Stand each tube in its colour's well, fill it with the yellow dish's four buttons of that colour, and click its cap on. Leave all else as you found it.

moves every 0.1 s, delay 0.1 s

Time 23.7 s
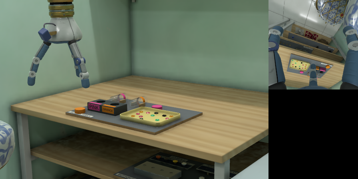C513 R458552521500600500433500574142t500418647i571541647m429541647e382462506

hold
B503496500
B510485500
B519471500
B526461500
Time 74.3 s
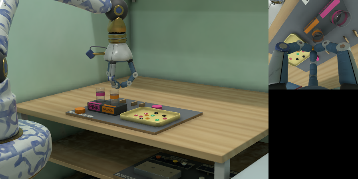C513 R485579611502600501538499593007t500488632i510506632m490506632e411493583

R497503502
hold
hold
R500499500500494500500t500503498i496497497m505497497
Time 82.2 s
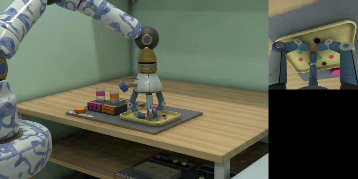C513 R510599587501600500490500599018t500483632i515509633m486508633e437498581

R500500500t500505500i496497500m504498500
R500501500
Rt500505500i496498500m505498500
Rt500504500i495498500m504498500
Rt500504500i495498500m504498500
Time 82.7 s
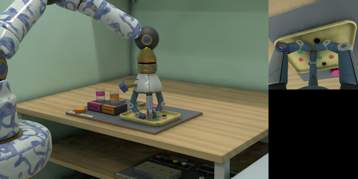C513 R510599587501600500490500599009t500488632i511506633m489506633e437498581

Rt500499500i499500500m501500500
Rt500501498i497498497m503498497
R500499500t500503497i496497496m505497496
R498494501500499500500t500503498
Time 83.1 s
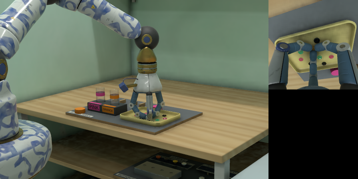C513 R509599587501600500490500599007t500488633i510506633m491505633e437498581

R489485510500497500500t500504498e486492500
R479476520500494500500t500504497i495497496m505497496e476487500
R470466528500491500500t500505497i494496496e468482497
R466460532500489500500i493496494m506496495e465480493
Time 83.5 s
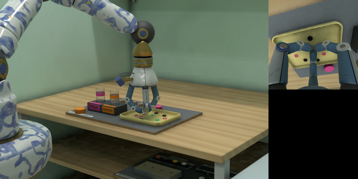C513 R505593591501600500485500599006t500488632i510506633m491505632e432495580

R462463536500488500500e466483493
R461472537500488500500e469488495
R466489532500490500500
R474504524500492501500i494495495
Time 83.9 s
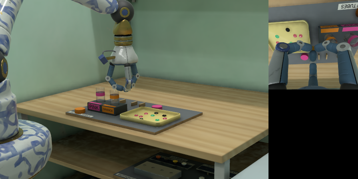C513 R490579606502600501469500595006t500488633i510506632m491505632e417488578

R486508514500495501500
R496504505
hold
hold
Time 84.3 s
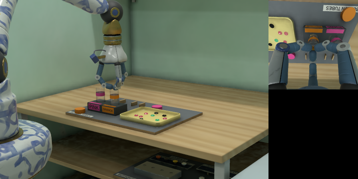C513 R483580613501600501462500592006t500488633i510506632m491504632e413488579

R500499500500495500500t500503498i497498498m503499498
R500499500500489500500t500500499i499500500m501500500
R500499500500486500500t500499500i501501500m499500500
R500500500500487500500t500498500i502501500m498501500
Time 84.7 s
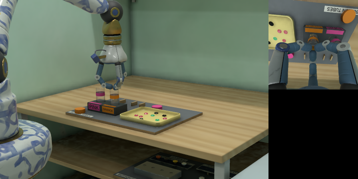C513 R483580613501600501452500588007t500488633i510506632m491504632e414487578

R500500499500487500500t500497500i503501500m497501500e501499499
R502499498500487500500t500496500i504502500m495503500
R509497492500491500500m496503500
R518498484500495500500
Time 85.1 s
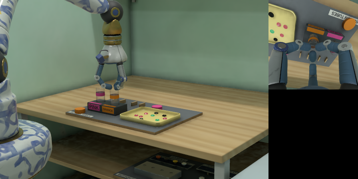C513 R483580613501600500438500579013t500485633i513507632m488506632e415487577

R526508476500496500500
R530520472500496500500e524507502
R531528471500496500500e526511504
R529530472500497500500e527512503
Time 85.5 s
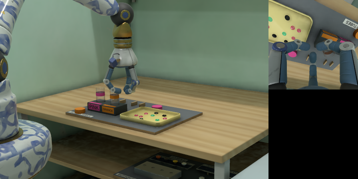C513 R493583603501600500433500574017t500483633i515508632m485508632e423487576

R524524477500497499500e523510501
R518516483e517507500
R510507490500499499500e509504500
R504502497500499500500
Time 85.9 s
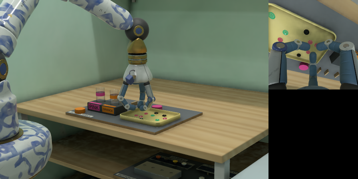C513 R503594593501600500430500571018t500483633i515508632m485508632e433491577

hold
hold
R500507500
R500513500
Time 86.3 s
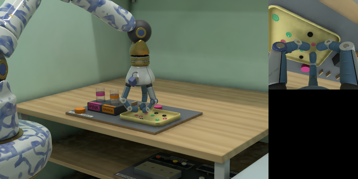C513 R504595593501600500429500570018t500483633i515508632m485508632e434492577

R500512500
R500507500
hold
hold
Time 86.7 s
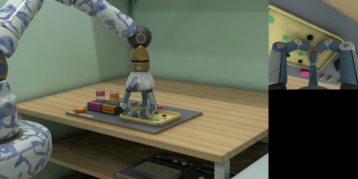C513 R504599592501600500429500570018t500483633i515508632m485508632e435494578

hold
R500500500t500506500i496498500m504498500
R500501500
Ri496498500m504498500
Rt500504500i496498500m504498500
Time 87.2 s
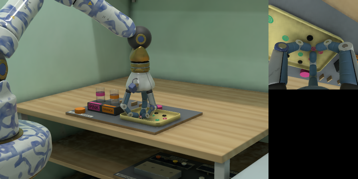C513 R504599593501600500429501570011t500488633i512507632m487507632e435494578

Rt500504500i496498500m504498500
Rt500499500i499500500m501500500
Rt500501498i497498497m503499497
R500499500t500502497i496498496m505498496
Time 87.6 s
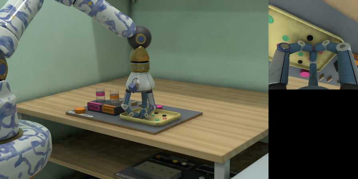C513 R504599593501600500429500570007t500490633i510506633m489506633e435494578

R498494501m504498497
R492483507t500503498
R483473515i495497497m505497497e480488498
R475465522t500504498i494497496m506497496e472485497
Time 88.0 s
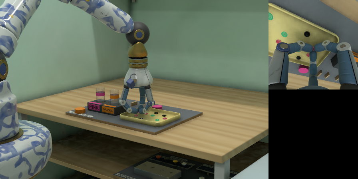C513 R502595595501600500429500570006t500490632i510506632m490506632e433492577

R468462528e469484495
R464464532500499501500e469486494
R461470534t500505497i493497495m506496495e470490496
R458483536e472497500
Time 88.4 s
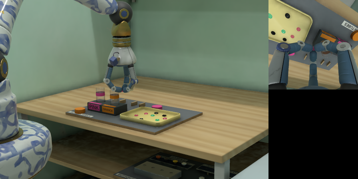C513 R486578609501600501428500570006t500490632i510505632m490506632e417485575

R458495537500499500500e475502504
R465506531
R476512521
R488509511500500501500
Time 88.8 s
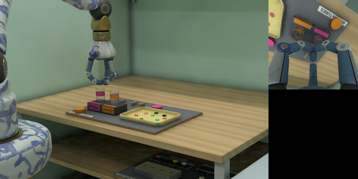C513 R472578621501600500428501569006t500490632i510505632m490506632e410485576

R495503504
R499500500
hold
Rt500503498i495498497m505497497
Rt500501499i498499499m502499499
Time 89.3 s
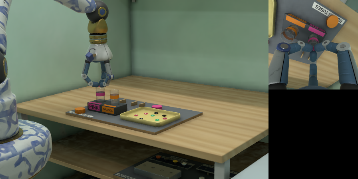C513 R470580623500600500428500569006t500490632i510505632m490506632e409487577

R501499500t500499500i501500500m499500500
R501498500t500499500i501501500m499501500
R500498500t500498500i502501500m498501500
R500498500t500495500i504502500m496502500
